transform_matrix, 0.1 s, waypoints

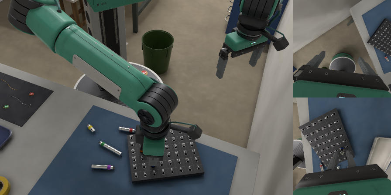R 781 -183 74, 0 0 -100, 86 -51 0, 28. L 679 137 180, 0 0 -100, 0 -100 0, 110. Camera 1106 -371 729, -59 30 -75, 44 90 1
right matrix: 0.507 0.862 0.003 0.781 0.862 -0.507 -0.002 -0.183 0.000 0.004 -1.000 0.074; gripper: 0.028
left matrix: 1.000 0.003 -0.002 0.679 0.003 -1.000 0.001 0.137 -0.002 -0.001 -1.000 0.180; gripper: 0.110

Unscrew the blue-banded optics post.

right matrix: 0.598 0.802 0.002 0.782 0.802 -0.598 -0.002 -0.184 -0.001 0.003 -1.000 0.056
left matrix: 1.000 0.002 -0.001 0.679 0.002 -1.000 0.001 0.136 -0.001 -0.001 -1.000 0.180
